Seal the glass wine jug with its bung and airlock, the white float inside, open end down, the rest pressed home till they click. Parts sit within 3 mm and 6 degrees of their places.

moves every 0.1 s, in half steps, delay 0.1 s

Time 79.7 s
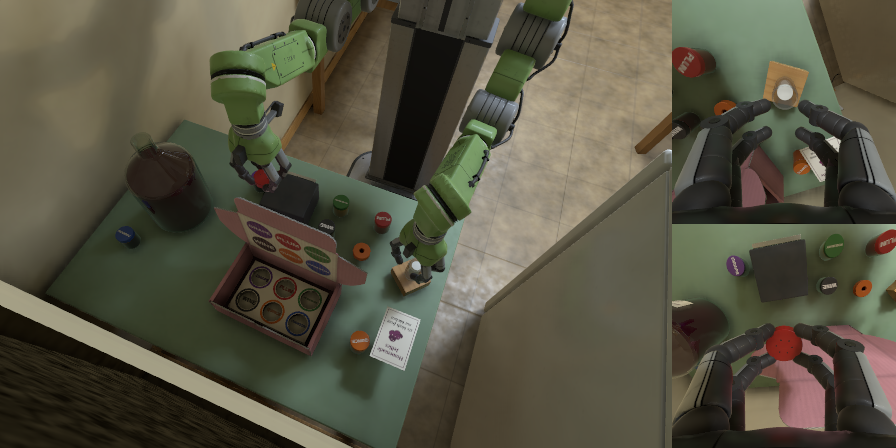C561 R464665369500600501589500454019t519483646i518519645m482517645r482483645e495625436 L544697335500600500560500420030t518523646i518477646m482478647r482522647e582653400

Ri506468483m506470485r506530484
Ri506468483m506470485r506530484
Ri506468483m506470485r506530484 L501496502
Ri506468483m506470485r506530484
Ri506468483m506470485r506530484 L501498502
Ri506468483m506470485r506530484 L501492504t500505500i500495500m500495500r500505500
Ri506468483m506470485r506530484 L497474507m500494500r500506500
Ri506468483m506470485r506530484 L492474513
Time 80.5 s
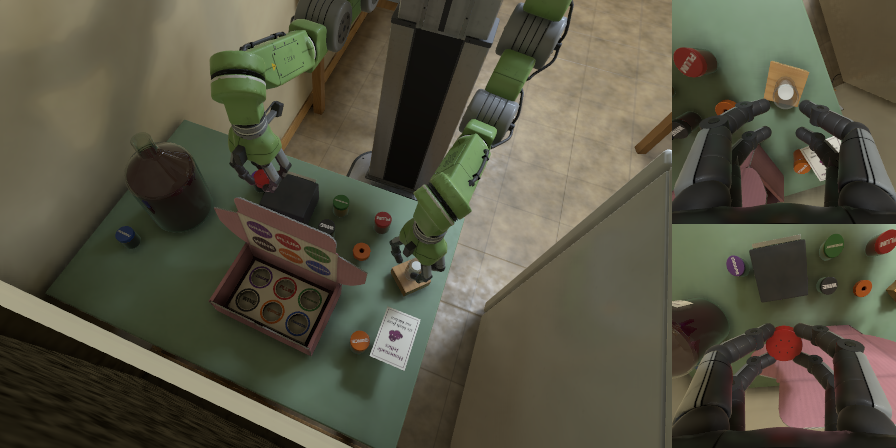C561 R464665369500600501589500454019t519483646i518519645m482517645r482483645e495625436 L543696335500600500560500420034t518525646i518475646m482476647r482524647e582653400

Ri506468483m506470485r506530484 L487504526
Ri506468483m506470485r506530484 L485532535i500499500
Ri506468483m506470485r506530484 L489538530
Ri506468483m506470485r506530484 L495528518
Ri506468483m506470485r506530484
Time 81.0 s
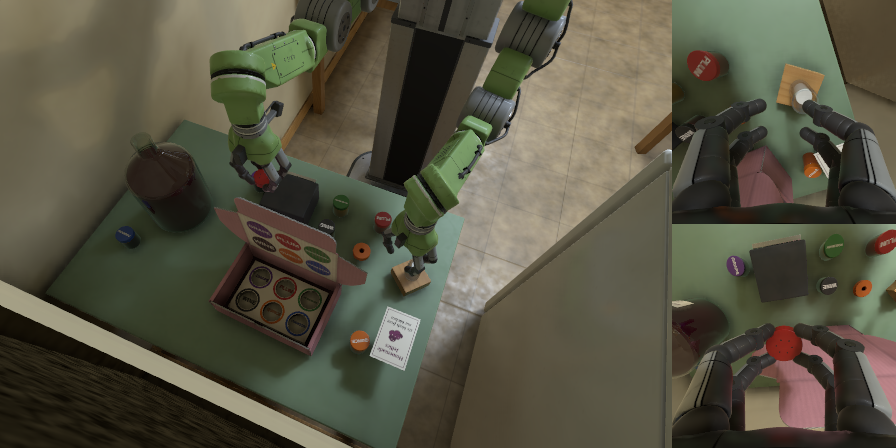C561 R464665369500600501589500454019t519483646i518519645m482517645r482483645e495625436 L540699341500600500560500420039t518528646i518472646m482472647r482528647e581655403

Ri506468483m506470485r506530484 L502504503500500500500
Ri506468483m506470485r506530484
Ri506468483m506470485r506530484
Ri506468483m506470485r506530484 L501502502
Ri506468483m506470485r506530484 L501512502
Ri506468483m506470485r506530484 L503522500
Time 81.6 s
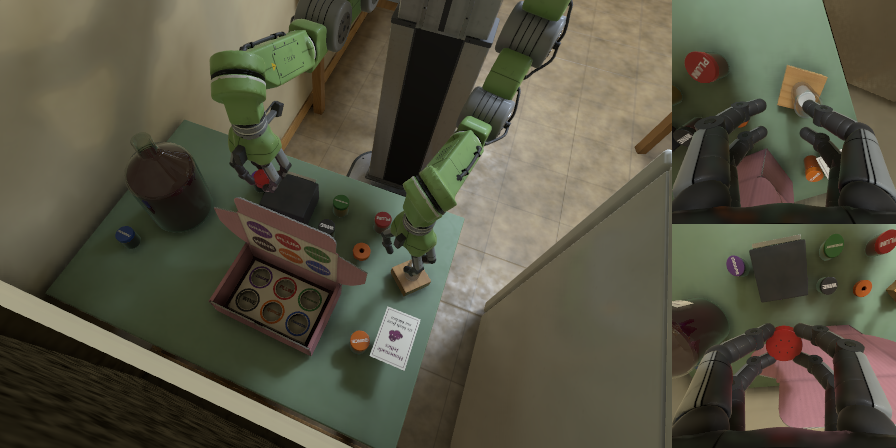C561 R464665369500600501589500454019t519483646i518519645m482517645r482483645e495625436 L540701342500600500560500420040t518528646i518472646m482472647r482528647e582656404

Ri506468483m506470485r506530484 L501524502
Ri506468483m506470485r506530484 L501518502
Ri506468483m506470485r506530484 L500508500
Ri506468483m506470485r506530484 L500504500
Ri506468483m507470485r506530484 L497504500t500501501
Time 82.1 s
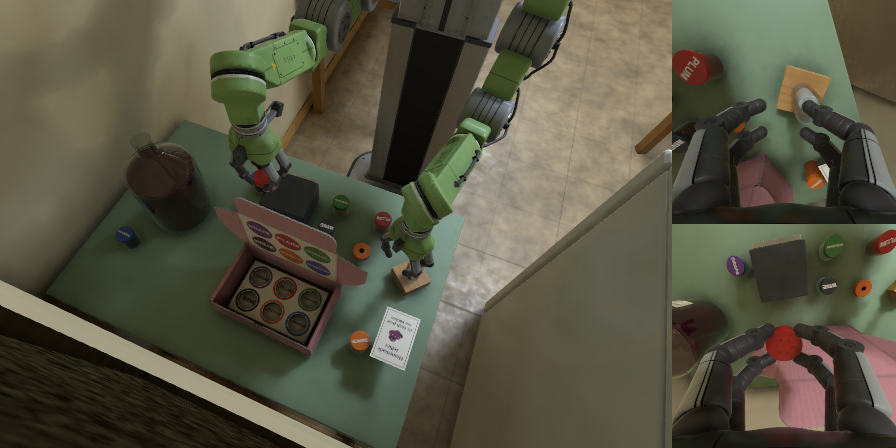C561 R464665369500600501589500454019t519483646i518519645m482517645r482483645e495625436 L540705341500600500560500420039t518527646i518472646m482472647r482528647e582657405

Ri506468483m507470485r506530484 L496504498
Ri506468483m507470485r507530484 L496504498
Ri506468483m507470485r507530484 L496504498
Ri507468483m507470485r507530484 L497504500t499502501
Ri507468483m507470485r507530484 L497504500t499503501
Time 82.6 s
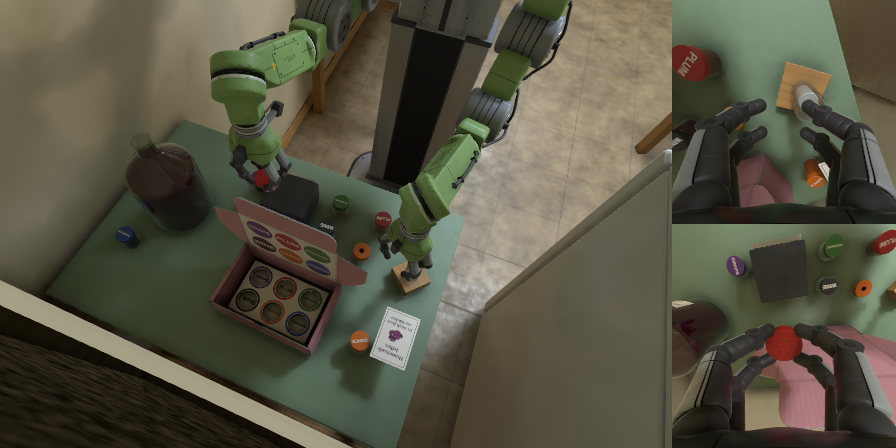C561 R464665369500600501589500454019t519483646i518519645m482517645r482483645e495625436 L539705340501600499560499420039t519527646i518472646m482472647r482528647e581656404

Ri507468483m507470485r507530484 L496504501
Ri507468483m507470485r507530484 L497504500
Ri507468483m507470485r507530484
Ri507468483m507470485r507530484 L501504502
Ri507468483m507470485r507530484 L502500503
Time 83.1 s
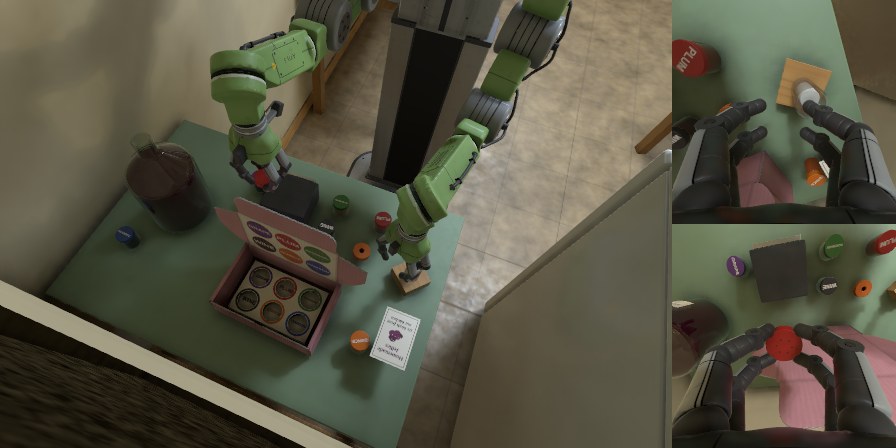C561 R464665369500600500589500454019t519483646i518519645m482517645r482483645e495625436 L538705339501600499560499420040t518528646i518472646m482472647r482528647e580656403

Ri507468483m507470485r507530484 L502496503t500502501
Ri507468483m507470485r507530484 L501492502
Ri507468483m507470485r507530484 L501484502
Ri507468483m507470485r507530484 L503472505t500499500
Ri507468483m507470485r507530484 L511466502t500498499
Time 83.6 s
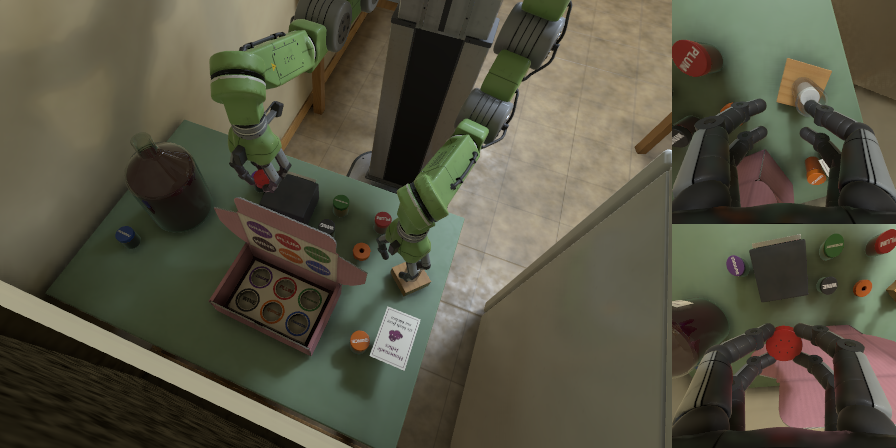C561 R464665369500600501589500454019t519483646i518519645m482517645r482483645e495625436 L538704340500600500560500420042t518530647i518472646m482472647r482528647e580656403

Ri507468483m507470485r507530484 L519474492
Ri507468483m507470485r507530484 L522482482
Ri507468483m507470485r507530484 L522488475
Ri507468483m507470485r507530484 L518492477
Ri507468483m507470485r507530484 L512494489
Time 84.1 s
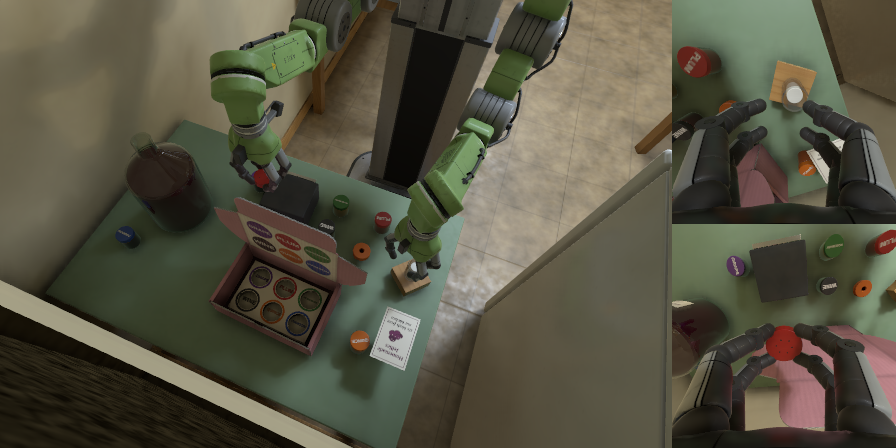C561 R464665369500600501589500454019t519483646i518519645m482517645r482483645e495625436 L542698337500600500560500420040t518528646i518472646m482472647r482528647e581654401

Ri507468483m507470485r507530484
Ri507468483m507470485r507530484 L501494502
Ri507468483m507470485r507530484
Ri507468483m507470485r507530484 L501496502
Ri507468483m507470485r507530484
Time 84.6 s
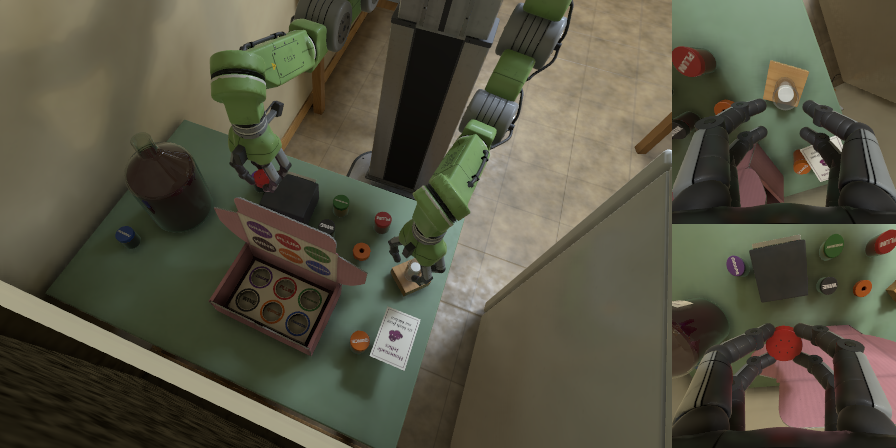C561 R464665369500600500589500454019t519483646i518519645m482517645r482483645e495625436 L543697335500600500560500420040t518528646i518472646m482472647r482528647e582653400

Ri507468483m507470485r507530484
Ri507468483m507470485r507530484
R509500499i507468483m508470485r507530484 L504498502
R526504492i507468483m508470485r507530484e509498496 L514494502e499500496
R547510484i507468483m508470485r507530484e517502493 L528490502
R571516472i507468483m508470485r508530484e525508490 L542488500e508502501
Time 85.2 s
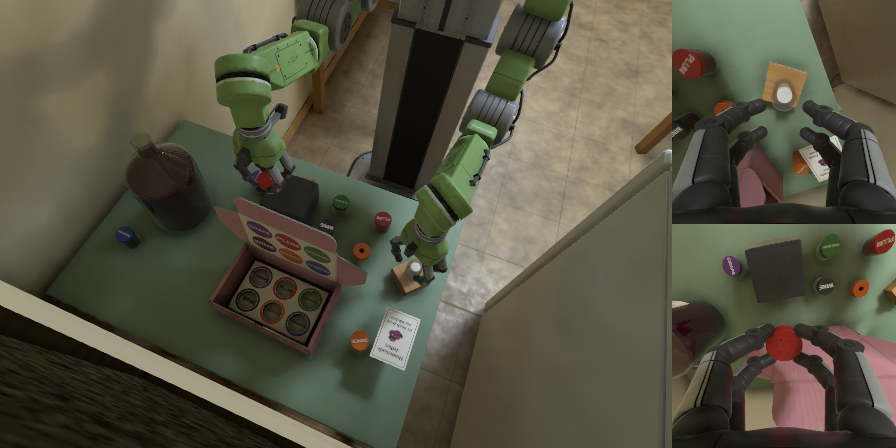C561 R467666368500600501589500454019t519483646i518519645m482517645r482483645e496625436 L545696335500600500560500420040t518528646i518472646m482472647r482528647e582653400

R588522465i507468483m508470485r508530484 L552486501e519504503
R596522462i508468483m508470485r508530484 L560484499e522502504
R600522462i508468483m508470485r508530484 L566484500
R601520459i508468483m508470485r508530484 L569484501
R601522459i508468483m508470485r508530484 L569484501
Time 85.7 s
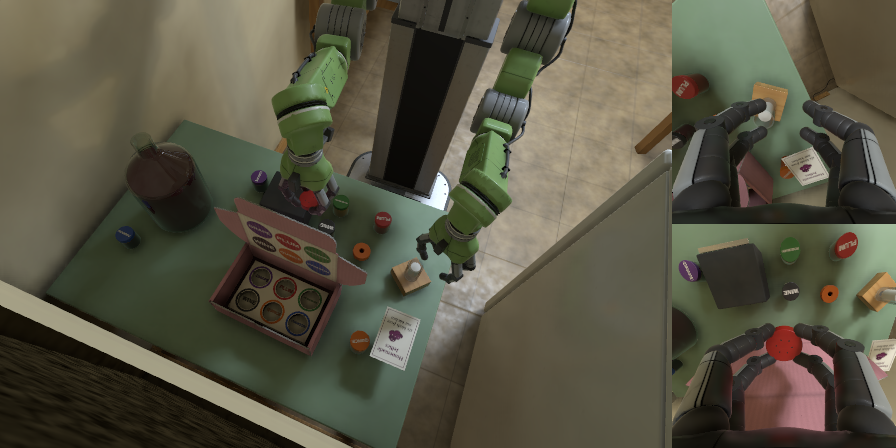C561 R490672358500600501589501454019t519483646i518519645m482517645r482483645e504628432 L559693335500600500560500420040t518528646i518472646m482472647r482528647e588654402

R601518459i508468483m508470485r508530484 L570484500
R599518460i508468483m508470485r508530484 L570486500
R601518459i508468483m508470485r508530484 L570486500
R599520460497500500500i508468483m508470485r508530484 L570488500
R599520460i508468483m508470485r508530484 L570488500
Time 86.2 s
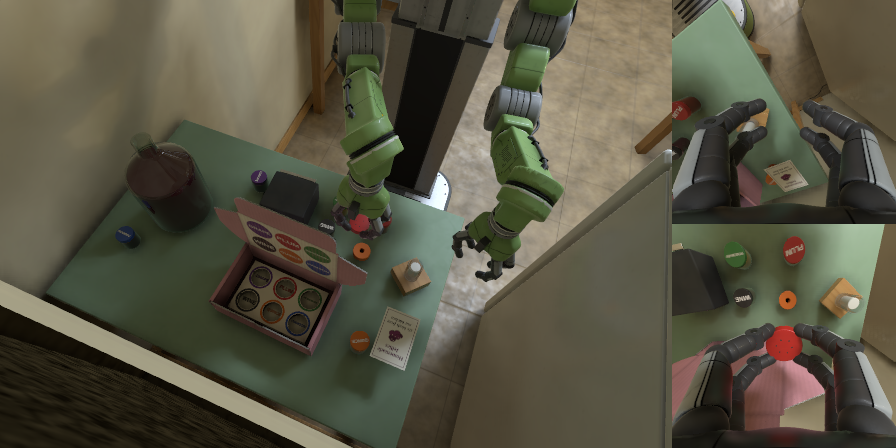C561 R516677348500600501589501454019t519483646i518519645m482517645r482483645e513630424 L577689334500600499560500420040t518528646i518472646m482472647r482528647e595654405

R596524460i508468483m508470485r508530484 L569490501
R596528460i508468483m508470485r508530484 L566492500
R589536463i508468483m508470485r508530484 L559494500
R571546470i508468483m508470485r508530484 L547496501
R548550481i508468483m508470485r508530484 L537496501
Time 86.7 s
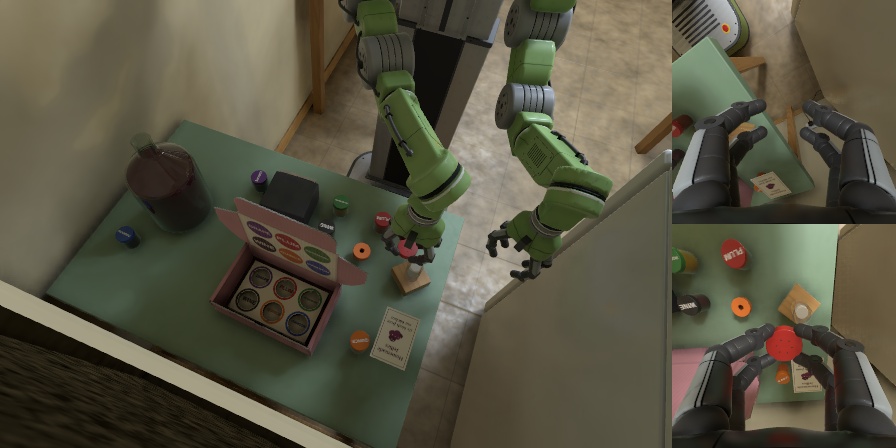C561 R541686337499600501589501454019t519483646i518519645m482517645r482483645e525629413 L594688334500600500560500420040t518528646i518472646m482472647r482528647e601652406

R521542492i508468483m508470485r508530484 L527496503
R504528499i508468483m508470485r508530484 L517496503
R497516502i508468483m508470485r508530484
R497506502i508468483m508470485r508530484
R497502502i508468483m508470485r508530484
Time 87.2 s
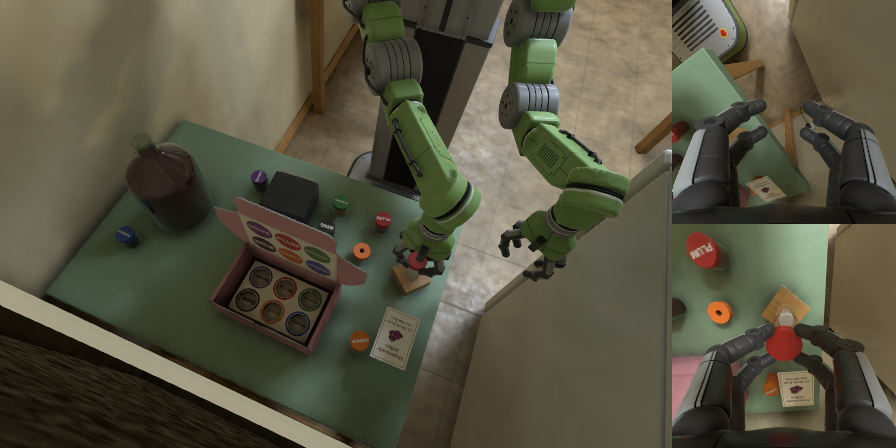C561 R546694335500600501589500454019t519483646i518518645m482517645r482483645e528630410 L600687334500600500560500420040t518528646i518472646m482472647r482528647e603652406

Ri508468483m508470485r508530484
R498500504i508468483m508470485r508530484
Ri508468483m508470485r508530484
Ri508468483m508470485r508530484
Ri508468483m508470485r508530484
Ri508468483m508470485r508530484
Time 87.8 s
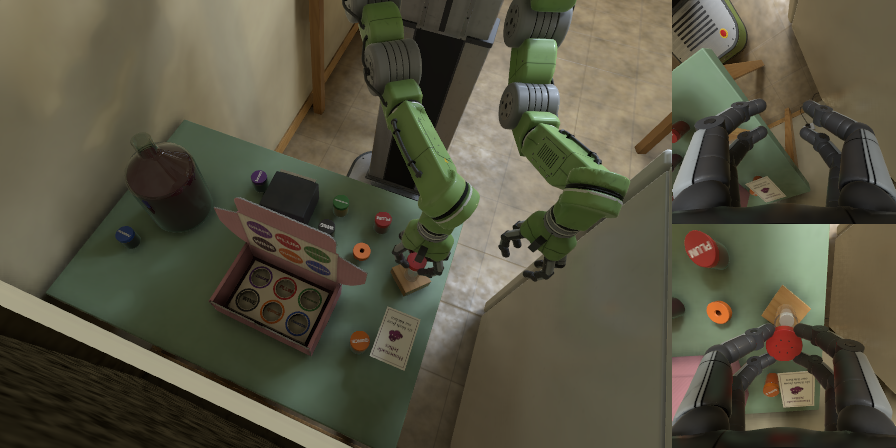C561 R545695335500600500589500454019t519483646i518518645m482517645r482483645e528631411 L600687334500600500560500420040t518528646i518472646m482472647r482528647e603652406

Ri508468483m508470485r508530484
Ri508468483m508470485r508530484 L498498504
Ri508468483m508470485r508530484
Ri508468483m508470485r508530484
Ri508468483m508470485r508530484
Ri508468483m508470485r508530484
R500500503i508468483m508470485r508530484e500510497
R505512507i508468483m508470485r508530484e501518502
R509526513i508468483m508470485r508530484e505520507
R509534513i508468483m508470485r508530484e505514507
R505536511i508468483m508470485r508530484e502508503
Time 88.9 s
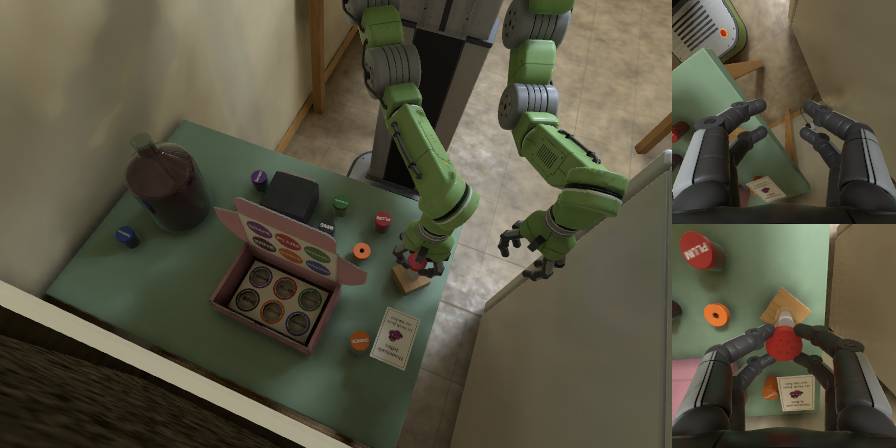C561 R546697336500600500589500454019t519483646i518518645m482517645r482483645e528634411 L599687334500600500560500420040t518528646i518472646m482472647r482528647e603652406

R502532506i508468483m508470485r508530484
R500524503t497523488i508468483m508470485r508530484
R500520503i508468483m508470485r508530484
R498516504i508468483m508470485r508530484
R497514507i508468484m508470486r508530484
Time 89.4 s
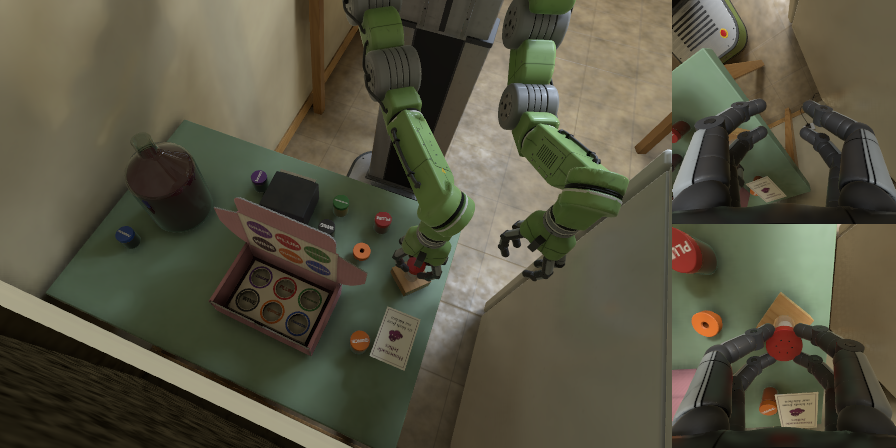C561 R547705337500600500589500454019t519483646i518518645m482518645r482483645e529635412 L599687334500600500560500420040t518528646i518472646m482472647r482528647e603652406

R499520508i508469484m508470485r508530484
R497520507503500500500i508468484m508470485r508530484
R497518507i508468484m508470485r508530484
Rt500523489m500469484
R497518507
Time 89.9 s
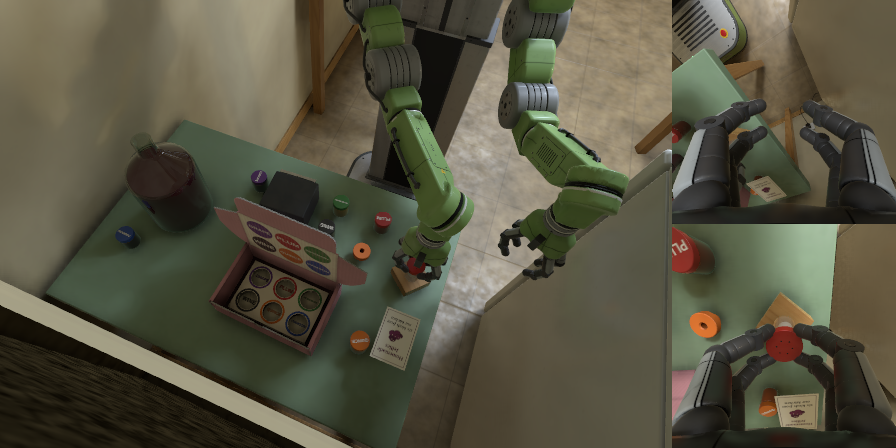C561 R547706337500600500589500454019t519483645i518518645m482518645r482483645e529635411 L599687334500600500560500420040t518528646i518472646m482472647r482528647e603652406

Rt499519492i500473488m500473488r500526488
R497514507500500500500t499508497i500488496m500488496r500512496
R497508507t499500500i500499500m500500501r500501500
R499504506t499500500i500499500r500501500
R498498504m500499500
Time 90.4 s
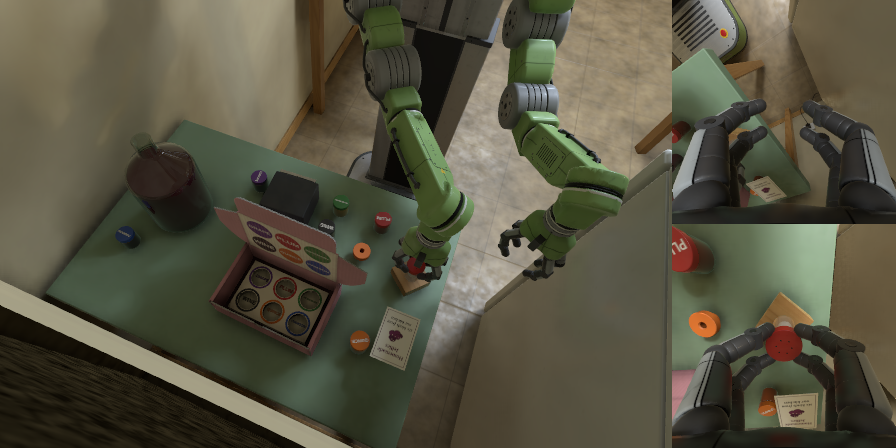C561 R547705337500600500589500454021t520483645i518519645m482518645r482482645e529636412 L599687334500600500560500420040t518528646i518472646m482472647r482528647e603652406

R498492504i500498500
R498486504
R500480503t499502499i500497499m500497499
R501474504t499503499i500496499r500504499
R500478503t498503499m500496499r500505499
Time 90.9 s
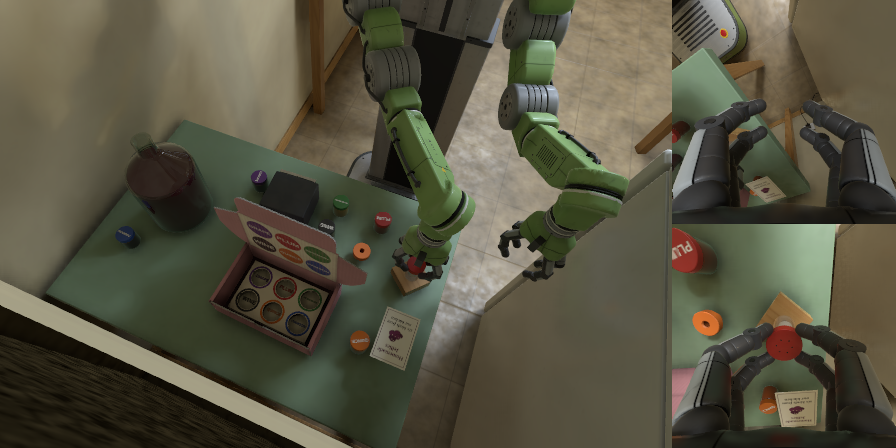C561 R547703337500600500589500454023t520481646i518521646m482520646r482481646e529635412 L599687334500600500560500420040t518528646i518472646m482472647r482528647e603652406

R498488504i500495499
Rt499504499m500495499
R500496503m500495498r500506498
R500496503t499505499i500494499m500494498
Ri500494498
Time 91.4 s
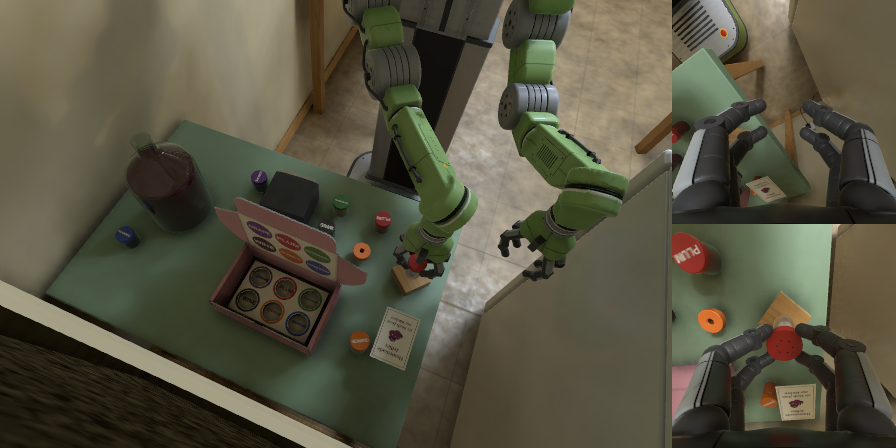C561 R547701337500600500589500454023t519482646i518520646m482520646r482481646e529635412 L599687334500600500560500420040t518528646i518472646m482472647r482528647e603652406

Rt499505498i500493498m500493497r500507498
hold
R498496504m500492497r500507497
R500482503t499506497i500492497
R498464504m500491497r500508497
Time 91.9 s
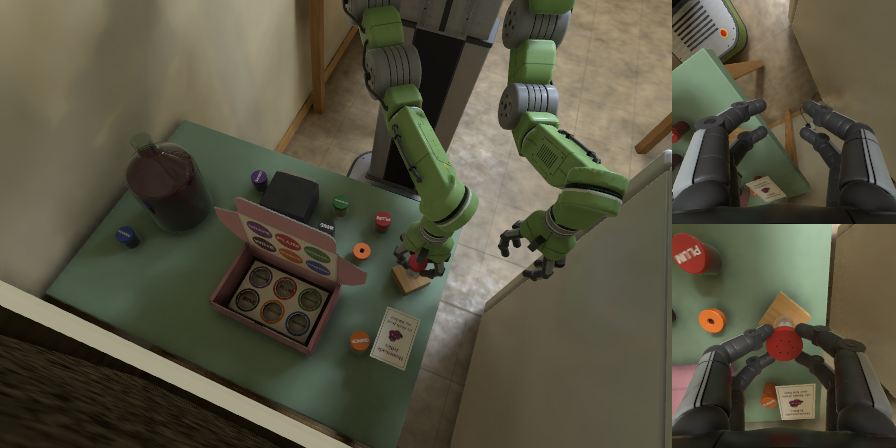C561 R547700337500600500589500454022t519482646i518520646m482520645r482482646e529635412 L599687334500600500560500420040t518528646i518472646m482472647r482528647e603652406

R482448510
R459442519t500502500i500495499m500495499r500504499
R433454530t500506499i500489497m500489497r500510497 L498498504
R411470537t500512496i500481493m500481493r500518493
R401482543t499514495i500479492m500480492r500521492
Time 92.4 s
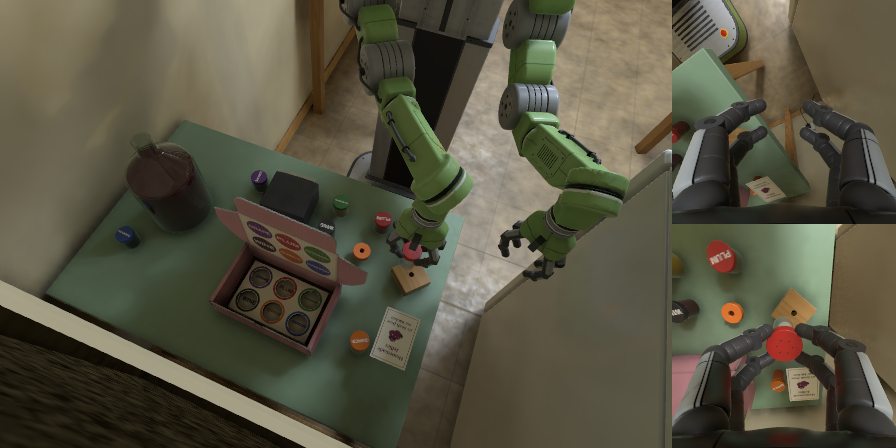C561 R540689340500600499589499454022t519481646i518520646m482519646r482482645e525635416 L600687334500600500560500420040t518528646i518472646m482472647r482528647e603652406

R399486544t499510496i500484494m500485494r500516494
R415508540t499506498i500490497m500491497r500511497
R439532531t499504498i500493498m500494498r500507498
R465542520t499502499i500496499m500497499r500505499
R486534508t499502500i500497500m500498500r500504499
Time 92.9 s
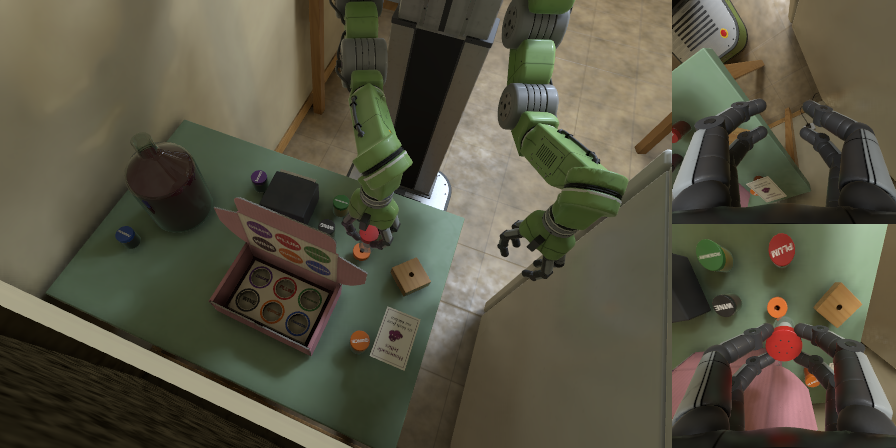C561 R518689349501600500589499454022t519482646i518519646m482518645r482482646e515641425 L599687334500600500560500420040t518528646i518472646m482472647r482528647e603652406

R498522504t499503499i500496499m500497499
R500510503t499504499i500493499m500494499r500507498
R500504503t499503499i500495499m500496499r500505499
R500502503t499501499i500497499m500497499r500503499
R500500503i500498499m500498499r500502499
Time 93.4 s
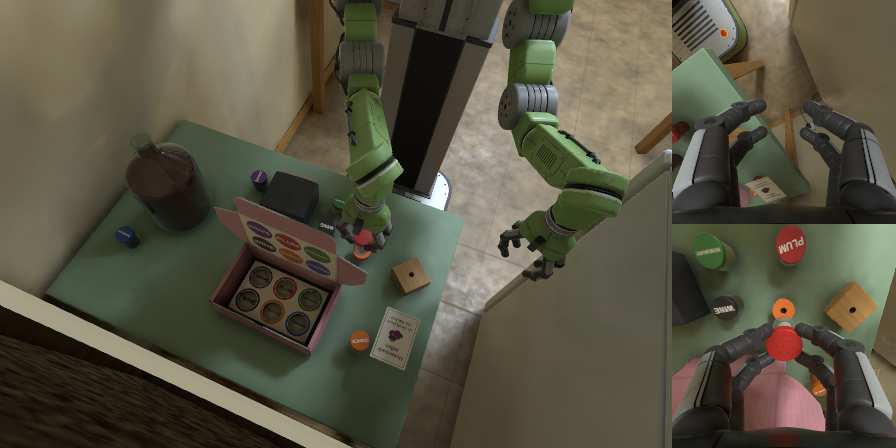C561 R517695350500600500589500454023t519481646i518520646m482520646r482482646e514643426 L599687334500600500560500420040t518528646i518472646m482472647r482528647e603652406

Rt499500500m500499500r500501500
Rt500502499i500497499m500497499r500503499
Rt500506498i500492497m500492497r500509497
Rt500511496i500486495m500486495r500515494
R505506514t500521491i500471487m500472487r500529486
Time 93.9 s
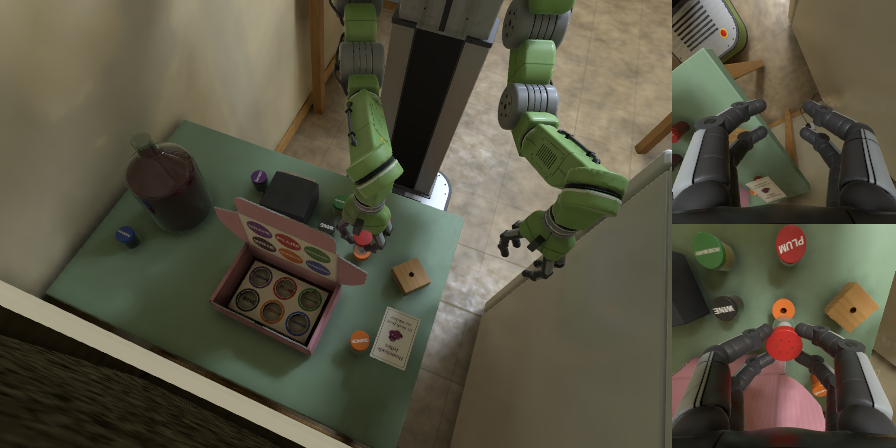C561 R517695350500600500589500454023t519481646i518520646m482519646r482482646e514643426 L599687334500600500560500420040t518528646i518472646m482472647r482528647e603652406

R511516526t499531483i500456473m500457474r500543473
R510526525t499533480i500453467m500454468r500546468
R504532512
R501534504i500454469m500456470
R498534501
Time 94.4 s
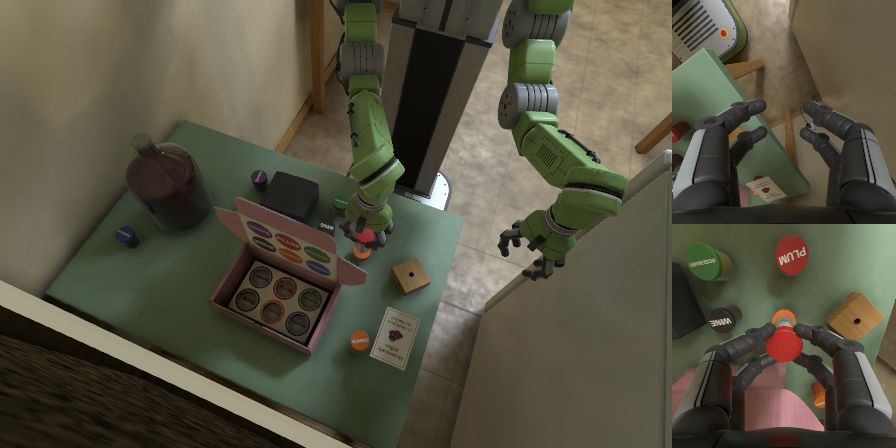C561 R518701353500600500589500454017t520485644i518518645m482517645r482484645e515647430 L599687334500600500560500420040t518528646i518472646m482472647r482528647e603652406

R498526501m500456469
R498520504
R499514506500500500500
R500518507
R500524507
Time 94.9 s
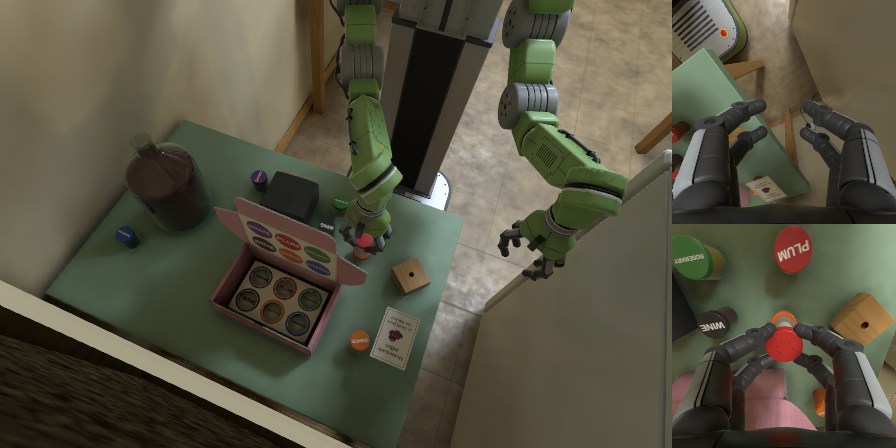C561 R518706353500600500589500454017t520485644i518518645m482517645r482484644e515649430 L599687334500600500560500420040t518528646i518472646m482472647r482528647e603652406

R499528508503500500500
R499528508
hold
hold
R499520508502500499500t498520491i500469485m500470485r500530485
R497512507500500500500t500504499i500494499m500494499r500506499
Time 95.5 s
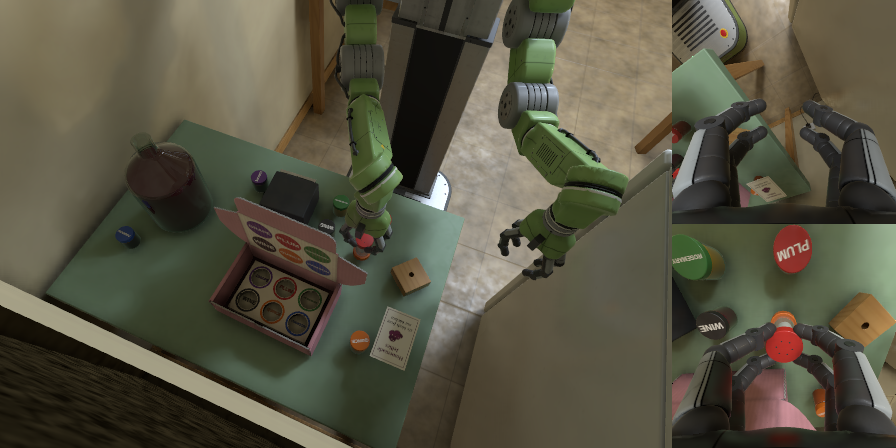C561 R518706353500600500589500454017t521485644i518518645m482516644r482484644e515649430 L599687334500600500560500420040t518528646i518472646m482472647r482528647e603652406

R498506504t500501500i500499500m500499500r500501500
R500498503
R500492503
R501486504
R501478504i500496499m500496499r500504499
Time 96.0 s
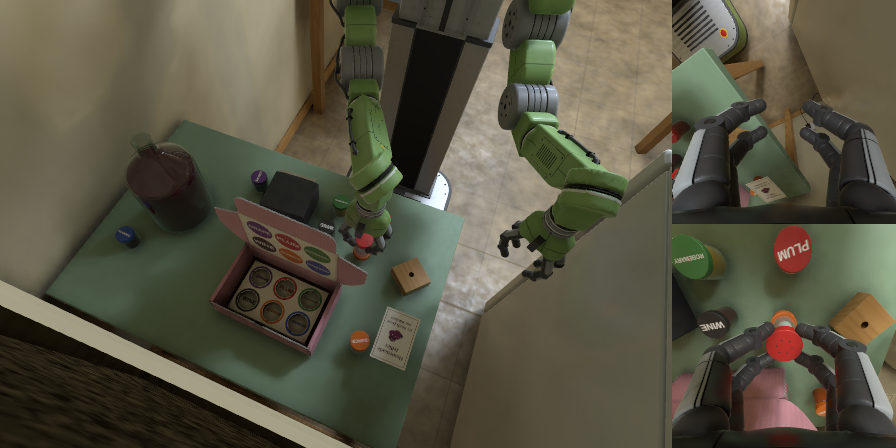C561 R518705353500600500589500454022t521483645i518521646m482519645r482482645e515649430 L599688334500600500560500420040t518528646i518472646m482472647r482528647e603652406

R501476504i500495499r500505499
R498480501t499504498i500494499m500495499
R498490501r500506499e499488496
R498494501t499505498i500493498m500494498r500506498
Ri500492498m500493498r500507498
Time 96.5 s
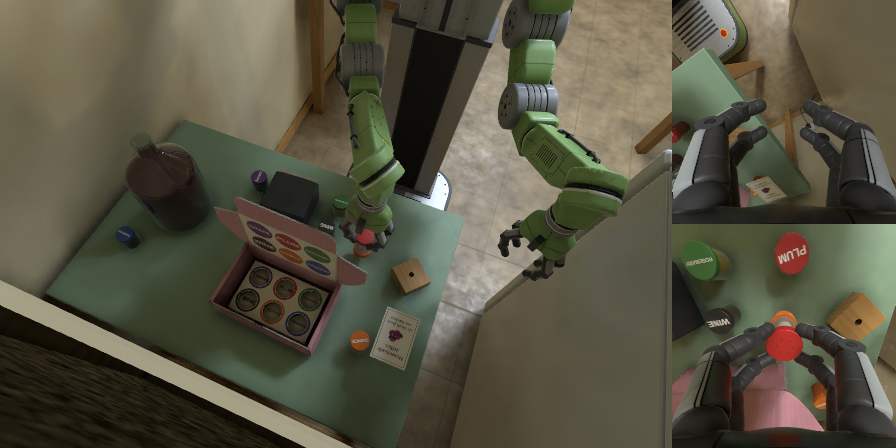C561 R518701353500600500589500454022t521483645i518520646m482519646r482482646e515647430 L599687334500600500560500420040t518528646i518472646m482472647r482528647e603652406

Rt499505498
Rt499506497i500491497m500492497r500508497
Rm500491497
Rt500507497i500490497
R500498503m500490496r500509497
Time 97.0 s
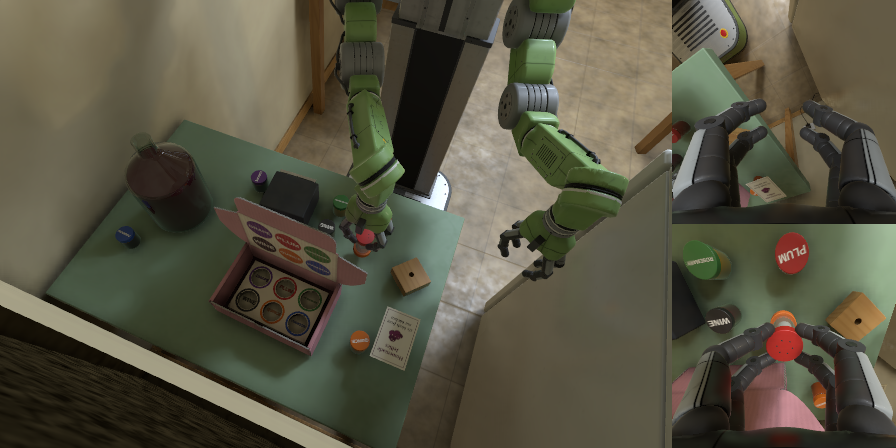C561 R518701353500600500589500454021t520483644i518520646m482519646r482483645e515646430 L599687334500600500560500420040t518528646i518472646m482472647r482528647e603652406

Rt498501501i500493499m500493499r500506499
R500488503t498505499i500487496m500488496r500512496 L500488503
R500472503t498509497i500482493m500483493r500517493e499472498 L500472503e499476496
R500456503t499508497i500486495m500487495r500515495e499454498 L500454503e499458496
R500444503t499505498i500491497m500492497r500511496e500444497 L500444503e499446496
